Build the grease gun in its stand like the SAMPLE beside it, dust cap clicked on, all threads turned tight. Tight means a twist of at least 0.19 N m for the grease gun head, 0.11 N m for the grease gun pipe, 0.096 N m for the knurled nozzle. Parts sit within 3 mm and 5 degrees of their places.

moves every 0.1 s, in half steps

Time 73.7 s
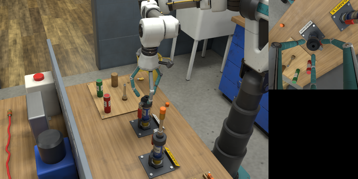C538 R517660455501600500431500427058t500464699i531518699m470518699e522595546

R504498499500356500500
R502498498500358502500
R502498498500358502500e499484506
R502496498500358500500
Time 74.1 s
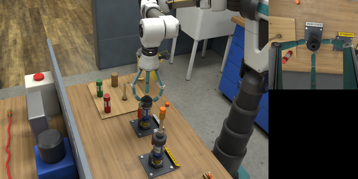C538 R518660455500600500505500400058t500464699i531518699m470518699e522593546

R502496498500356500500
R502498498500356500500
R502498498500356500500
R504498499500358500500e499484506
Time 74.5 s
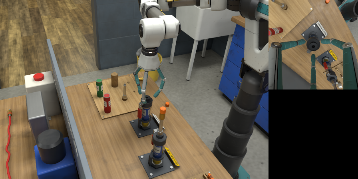C538 R517660455501600500576500435058t500464699i531518699m470518699e521591546

R504498499500358502500
R502498498500358502500
R502498500500358502500
R502498500500356500500
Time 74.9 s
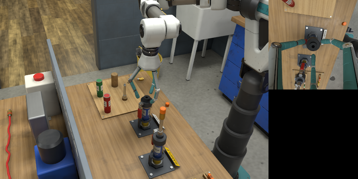C538 R517660455500600500600500510058t500464699i531518699m470518699e521589546

R502496498500356500500
R504496499500356500500e499484504
R504498499500358500500
R504498499500358500500
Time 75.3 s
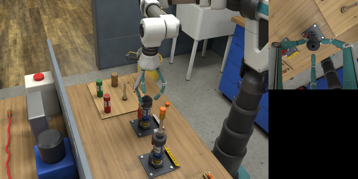C538 R518660455500600500561500579058t500464699i531518699m470518699e521587547

R502512498500382500500
R502536498500424502500
R502548498500464502500t500504500i496498500m503497500
R502536500500486500500
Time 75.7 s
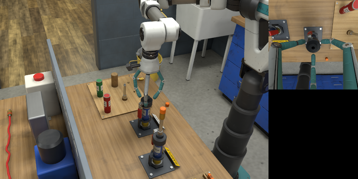C538 R518665455500600500514500599056t500465699i530517699m470517699e521588547

R502516498500494500500t500504500i496498500m504498500
Rt500504500i496498500m504498500
Rt500499500i500499500m500501500
Rt500512497i484491496m516491496
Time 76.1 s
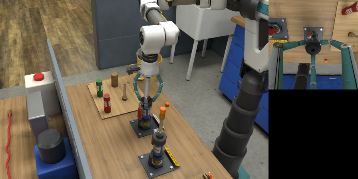C538 R517667455500600500511500599046t500470699i525514699m474515699e521589547

Rt500525492i469482488m532482488
Rt500533489i459477482m541476482
R502498498500508500500t500528491i464479484m536478484
R502496498500548500500t500526492i466479486m534479486
R502496498500594500500t500524493i468480487m532480487
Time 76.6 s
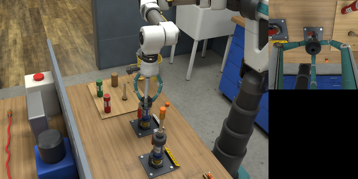C538 R517667455500600500517500599043t500472698i524514699m476515699e521590546

R502498498500630500500i468481487m531480487e503510505
R502498498500644502500t500523493i468482487m530480488
R504498499500650500500
R504498499500652500500i469482488
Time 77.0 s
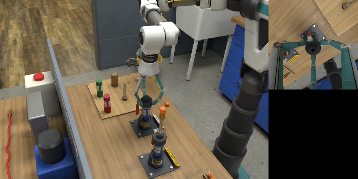C538 R517667455500600500580500560043t500472698i524514699m476515699e521592546

R502498498500652500500
R502498498500652500500e504514501
R502496498500652500500
R502498498500652500500
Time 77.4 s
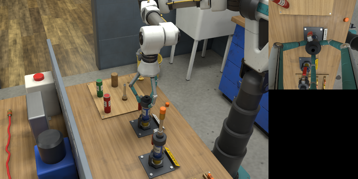C538 R518667455500600500598500478043t500472698i524514699m476515699e522594546

R502498498500652500500
R502498498502652500500
R502498498502652500500
R502498500502652500500e505516505
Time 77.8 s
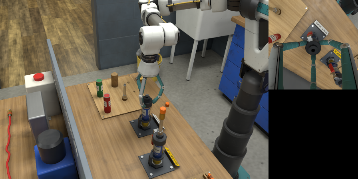C538 R518667455501600500548500412043t500472698i524514699m476515699e523598546

R502498500500652500500
R502498500500652500500
R502498500500654500500
R502498498500654500500
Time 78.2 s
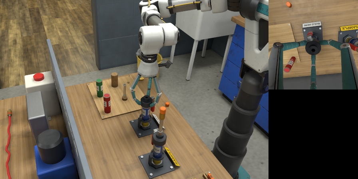C538 R517667455501600500465500406043t500472698i524514699m476515699e524601546

R504498499500652500500e507518504
R504498499500652500500
R504498499500652500500
R502498498500652500500
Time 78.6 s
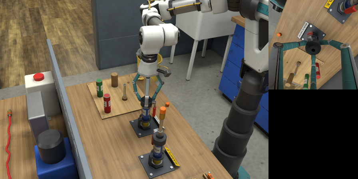C538 R518667455500600499406500466043t500472698i524514699m476515699e525605546

R502498498500652500500
R502498500500652500500e510524500
R504498499500652500500
R504496499500646500500
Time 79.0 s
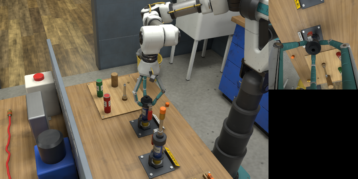C538 R517667455500600499413500549043t500472698i524514699m476515699e526609546

R504498499500612500500
R502496498500574500500t500517496i476486492m523485492
R502498498500538500500t500506499i492495498m508495498
R502496498500518500500t500499500i501500500m499500500
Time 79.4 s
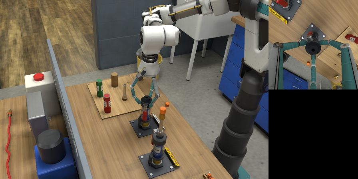C538 R518667455500600499448500586044t500471698i524514699m476515699e528612545

Rt500499500i501501500m499501500
Rt500499500i501501500m498501500
Rt500498500i501501500
Rt500497500i502502500m497501500
Rm498501500
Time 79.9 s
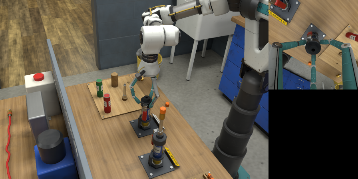C538 R517667455500600499451500587052t500467698i528516699m472517699e528612545

Ri503502500m497501500
R502484500t500498500i503501500e495486505
R502460500t500498501
R502450498500476500500
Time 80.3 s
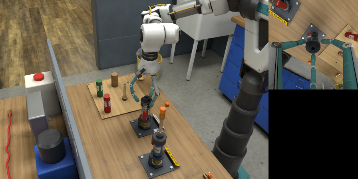C538 R517664455500600499451500587057t500465699i531517699m470518699e527611545

R504460499500432500500m499500501e484450507
R504480499500392500500e485446513
R502492498500368500500e487450514
R502498498500358500500
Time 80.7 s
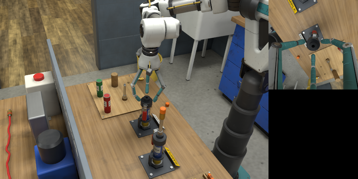C538 R518661455500600499411500546058t500464699i531517699m469518700e524603546

R502498498500356500500
R502498500500354500500
R502496498500356500500
R502498498500354500500
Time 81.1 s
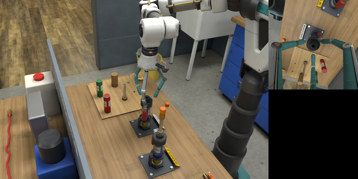C538 R517660455501600499406500467058t500464699i531517699m469518700e523600546

R504498499500354500500e497480505
R502498498500354500500
R502496498500356500500
R502498498500356500500
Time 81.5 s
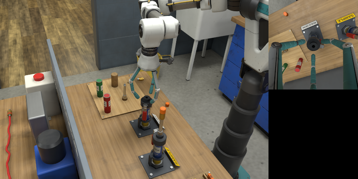C538 R517660455501600500460500408058t500464699i531517699m469518700e523597546

R502498498500356502500
R504498499500354502500e497482503
R504498499500354502500
R504498499500354500500
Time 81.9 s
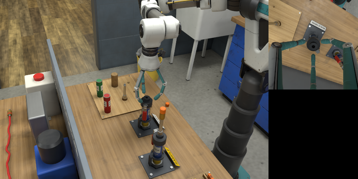C538 R518661455500600500540500408058t500464699i531517699m469518700e522595546

R502498498500356500500
R502498498500356500500
R502498498500356500500
R504498499500354500500e498482502
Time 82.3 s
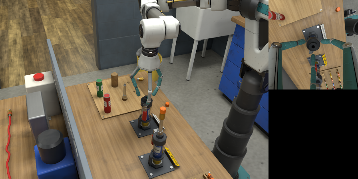C538 R518661455501600500594500466058t500464699i531517699m469518700e522593546

R502496498500354502500
R502496498500354502500
R502498498500354502500
R502512498500380500500
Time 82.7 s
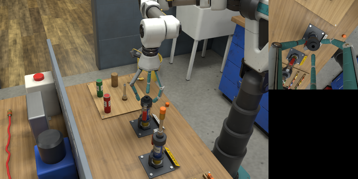C538 R517660455500600500589500546058t500464699i531517699m469518700e521590546

R502536498500424500500
R504548501500464500500t500505500i496498500m505497499
R504536501500486500500
R502516498500492502500t500505500m504497500
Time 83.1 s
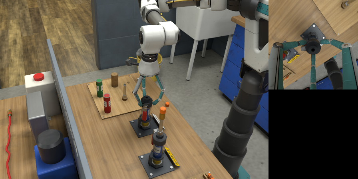C538 R517667455500600500575500566049t500469699i527516699m473516699e522593547

Rt500504500i496498500m503498500
Rt500506498i492495498m508495498
Rt500519494i476486492m525486491
Rt500530490i463479485m539478484
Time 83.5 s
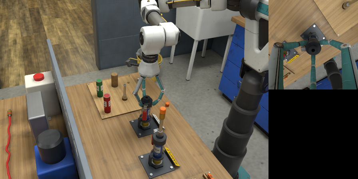C538 R517667455500600500574500568044t500472698i524514698m475515699e522593547

Rt500528491i465480486m537479485
R504496499500508500500t500525492i467481487m534480486
R504496501500546500500t500523493i469483488m532481488
R502498498500590500500t500522494i470484489m530481489e502504502
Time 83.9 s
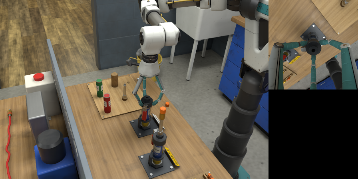C538 R518667455500600500578500563043t500473698i525514698m476515699e522593547

R502498498500624500500m530481488
R502498498500638500500
R502498498500642500500t500521494i470485489
R502498498500642500500m529481489
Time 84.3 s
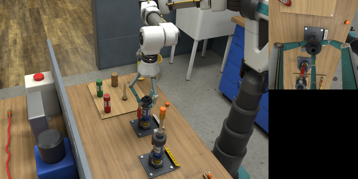C538 R517667455500600500599500486043t500473698i525514698m475515699e522595546

R502498498500644500500
R502498498500644500500
R504498499500644500500e505514503
R502498498500644500500
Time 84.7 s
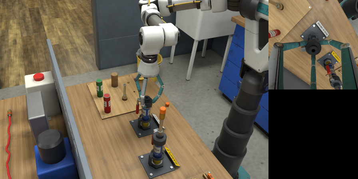C538 R517667455500600500558500418043t500473698i524514698m475515699e523599546

R502498498500644500500
R502498498500644500500
R502498498500644500500
R502498498500644500500i470486489
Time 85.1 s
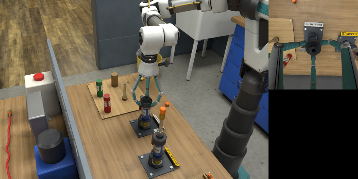C538 R518667455501600500481500402043t500473698i524514698m475515699e524602546

R502498500500644500500e507516506
R502498500500644500500
R502498500500644500500
R504498499500644500500
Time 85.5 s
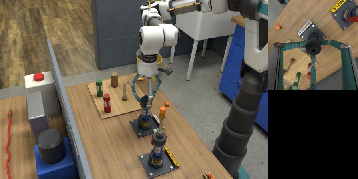C538 R517668455501600499416500447043t500473698i524514698m475515699e525605546

R504498499500644500500
R502498498500644500500
R502498498500644500500e508520500
R502498498500642500500
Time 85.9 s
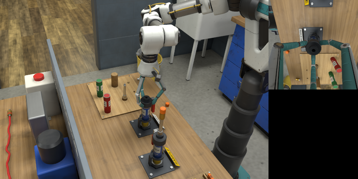C538 R517668455500600499403500524043t500473698i524514698m475515699e527609546

R502498498500642500500
R504498499500638500500
R504498501500608500500
R504498501500570500500t500515496i477490493m523485492
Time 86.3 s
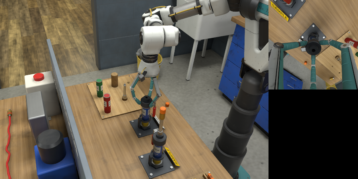C538 R518668455500600499443501582043t500473698i524514698m475515699e528613545

R502498498500536500500t500505499i492496498m508495498
Rt500499500i501500500m499500500
R502498498500508500500t500499500i501501500m499501500
Rt500499500i501501500m499501500
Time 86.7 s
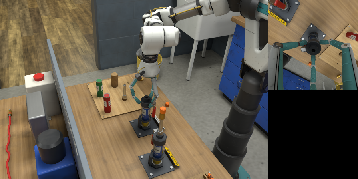C538 R518668455500600499452501588048t500470698i526515699m473516699e528614544

Rt500498500i501502500m498501500
Rt500497500i502502500m497501500
Rt500497500
hold
R502482498t500499500i502501500
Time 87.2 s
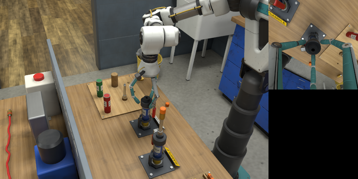C538 R518668455500600499453501588054t500467698i528517699m471517699e529614545

R502458498t500498501i502501501m499501501e487470501
R502448498500476500500i502501501e478444508
R502460498502436500500e478440510
R504480499502398500500m499500500e483452511
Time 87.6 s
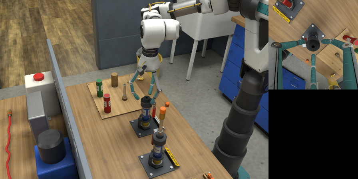C538 R517661455500600499437500577058t500465699i531518700m469518700e526608545

R504492499500376500500t500499500
R502496498500368500500
R502496498500366500500
R502498500500366500500
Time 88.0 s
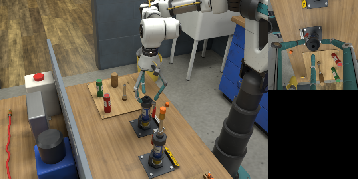C538 R518661455500600500401500515059t500464699i531518700m469518700e524604545

R502498498500366500500
R502498498500366500500
R502498498500366500500e496480507
R502498498500366500500
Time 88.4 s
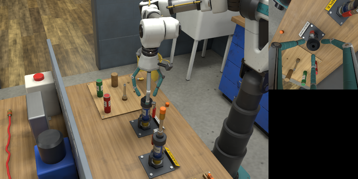C538 R517661455501600500418500443059t500464699i531518700m469518700e524601546

R502498498500366500500
R504498499500366500500
R504498499500366500500
R502498498500364500500
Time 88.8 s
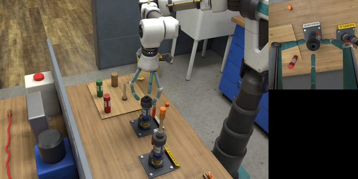C538 R518661455501600500480500402059t500464699i531518700m469518700e523598546

R502498498500364502500e497480505
R502498498500366502500
R502498498500366502500
R504496499500366500500
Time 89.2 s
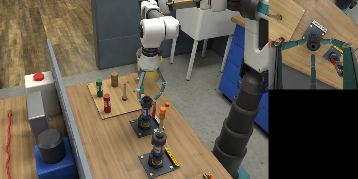C538 R517661455500600500553500415059t500464699i531518700m469518700e522596546

R504498499502364500500
R502498498500366500500
R502498498500366500500
R502512498500388500500
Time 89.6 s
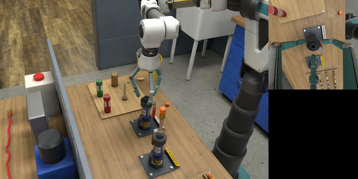C538 R517661455500600500597500475059t500464699i531518700m469518700e522594546

R504536501500428500500
R504548499500466500500t500504500i496497500m505497500e505514507
R502536498500486502500
R502516498500494502500t500504500i496497500m505497500
